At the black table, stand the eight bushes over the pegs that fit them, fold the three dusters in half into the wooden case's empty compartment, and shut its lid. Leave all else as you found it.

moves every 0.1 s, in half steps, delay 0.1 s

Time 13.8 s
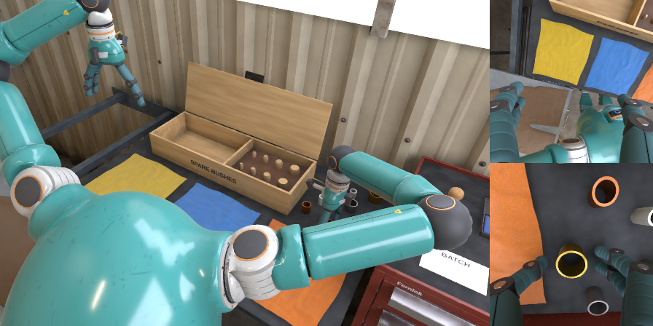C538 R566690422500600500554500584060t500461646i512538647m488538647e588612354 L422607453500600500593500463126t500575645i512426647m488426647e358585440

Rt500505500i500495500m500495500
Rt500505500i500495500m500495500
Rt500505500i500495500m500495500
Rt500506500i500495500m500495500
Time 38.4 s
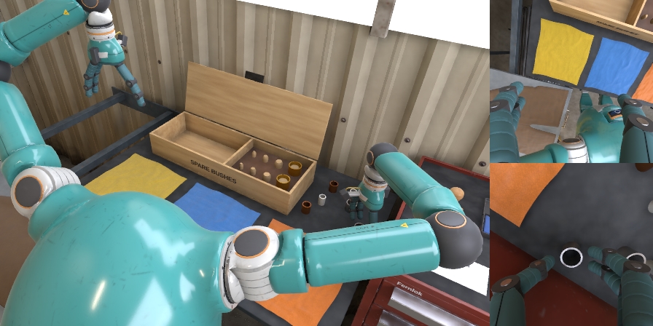C538 R588687418500600500488500599046t500468646i512531647m488531647e589614346 L422607453500600500593500463126t500575645i512426647m488426647e358585440

R500514500
R500506500
hold
hold
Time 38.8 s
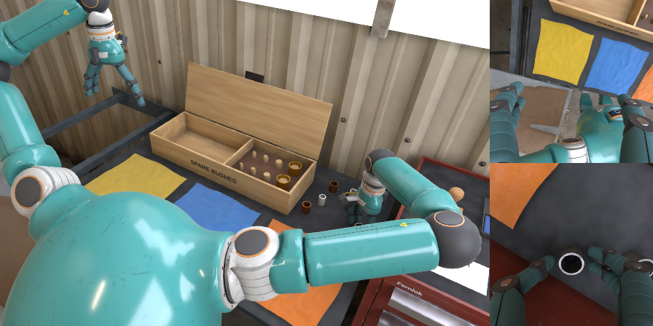C538 R588690418500600500488500599046t500468646i512531647m488531647e589614346 L422607453500600500593500463126t500575645i512426647m488426647e358585440

Rt500506500i500495500m500494500
hold
Rt500506500i500495500
Rt500506500i500495500m500494500
Rt500506500i500495500m500494500
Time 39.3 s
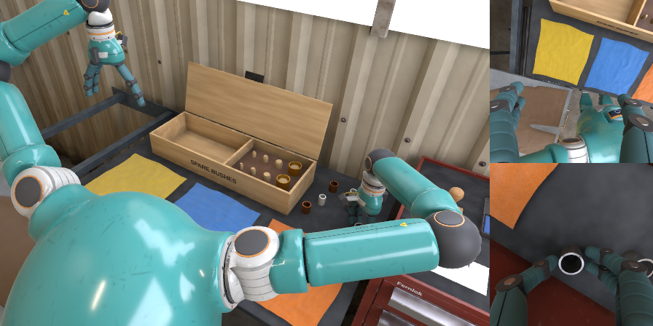C538 R588689418500600500488500599035t500474646i512526647m488526647e589614346 L422607453500600500593500463126t500575645i512426647m488426647e358585440

Rt500506500i500495500m500494500
Rt500500499i500495500m500498499
Ri500495500m500500499
Ri500495500
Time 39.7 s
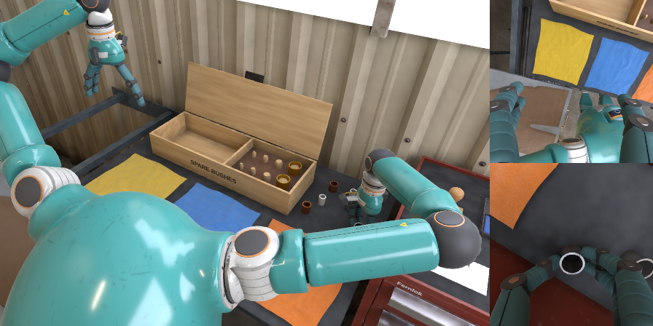C538 R588689418500600500488500599028t500476646i512521647m488522647e589614346 L422607453500600500593500463126t500575645i512426647m488426647e358585440

Rt500502500i500500499m500499500
Rt500508498i500498499m500495499
Rt500512497i500495498m500492498
hold
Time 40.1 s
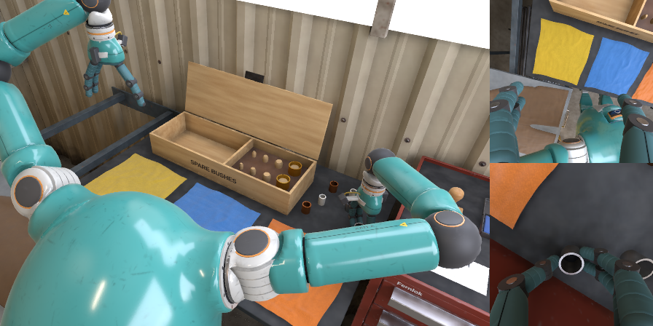C538 R588689418500600500488500599027t500477645i512520646m488522646e589614346 L422607453500600500593500463126t500575645i512426647m488426647e358585440

Rt500509497i500493498
Rm500492498
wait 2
R500494500
R500486500
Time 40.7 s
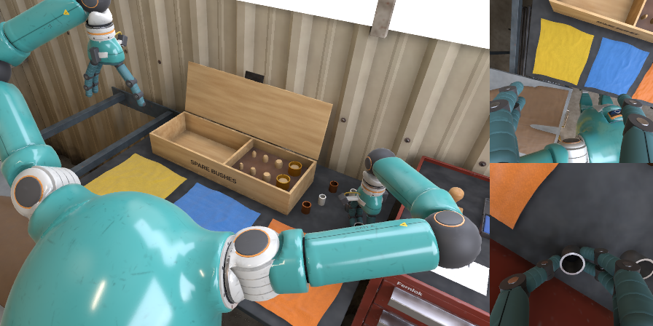C538 R588689418500600500488500599025t500478645i512520646m488522646e589614346 L422607453500600500593500463126t500575645i512426647m488426647e358585440

R500474500e497488498
R500464500
R492454505t500509497i500493498
R485452509t500510496i500492497m500491497
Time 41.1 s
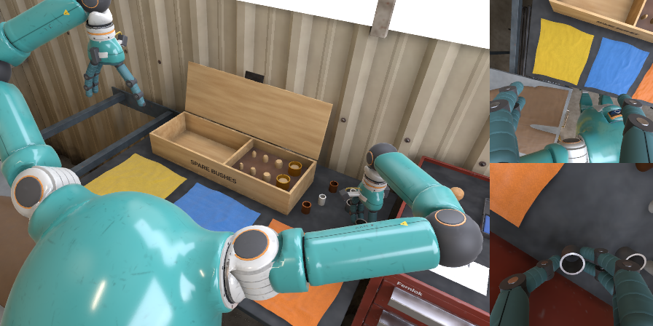C538 R588683419500600500488500599025t500478645i512520646m488522646e588612345 L422607453500600500593500463126t500575645i512426647m488426647e358585440

R474452519t500512496i500491497m500490497
R464454526i500490497m500489497
R452456533500498500500
R444458538
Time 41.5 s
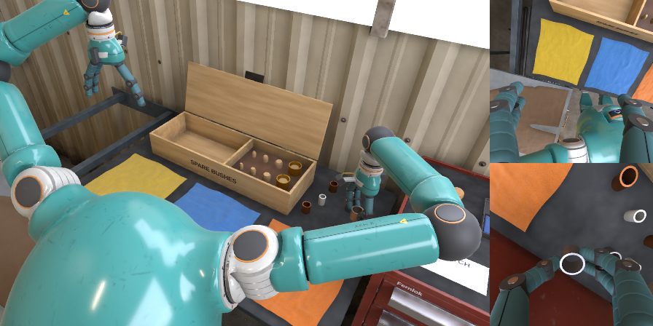C538 R582673423500600500488500599025t500478645i512519646m488521646e588610350 L422607453500600500593500463126t500575645i512426647m488426647e358585440

R442462538498498499500
R441468540
R439478542500498500500e487482553
R436486544
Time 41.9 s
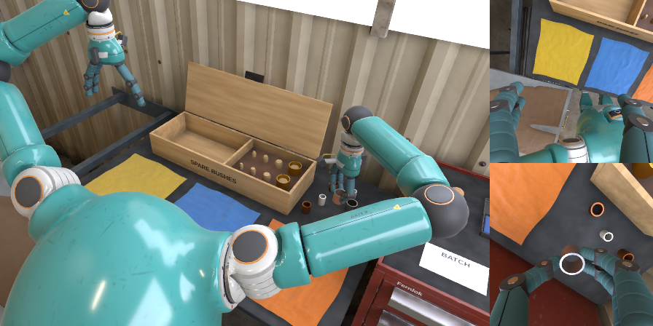C538 R569665432501600500486501599025t500478645i512519646m488521646e585607361 L422607453500600500593500463126t500575645i512426647m488426647e358585440

R434494543
R432500542501498503500
R433502545
R433502545500498500500e471490562
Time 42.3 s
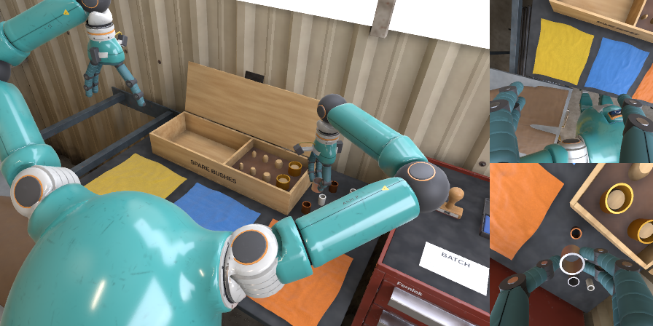C538 R555664441500600500485500599025t500478645i512519646m488521646e581606374 L422607453500600500593500463126t500575645i512426647m488426647e358585440

R433500545
R430500545
R432500546502498501500
R434502543
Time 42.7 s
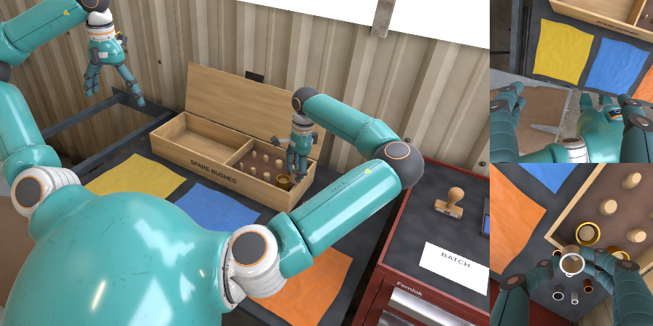C538 R540665451501600500484501599025t500478645i512519646m488521646e574604387 L422607453500600500593500463126t500575645i512426647m488426647e358585440

R438502541e460494555
R443504537
R454510530
R467516521500498500500
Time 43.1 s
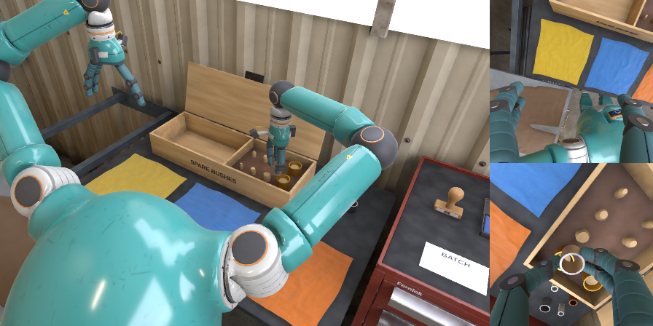C538 R527665460501600500483500599025t500478645i512519646m488521646e566604398 L422607453500600500593500463126t500575645i512426647m488426647e358585440

R482516512
R492516505t500508498i500494499m500492498
R499514502
R499510502i500494498
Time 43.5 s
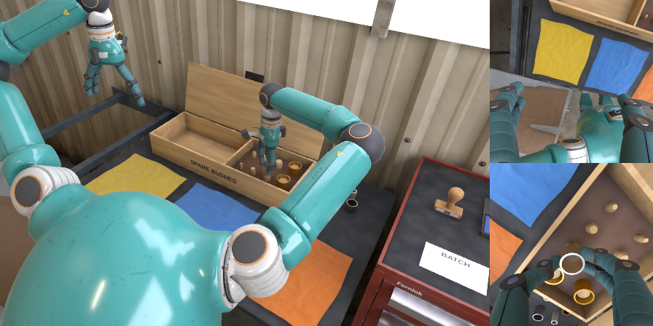C538 R524669462501600500483500598025t500478645i512519646m488521646e565606401 L422607453500600500593500463126t500575645i512426647m488426647e358585440

hold
hold
hold
R501500498
